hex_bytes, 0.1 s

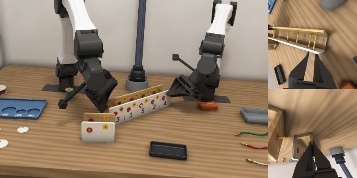R -85 469 862, 41 84 34, -63 -1 78, 6. L 170 447 984, -57 82 -6, 67 51 54, 20. Camera 509, 3 41 91, 100 -6 0

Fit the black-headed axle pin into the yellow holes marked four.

800800800800800800FFF7E380B7F57E78007FDBD0
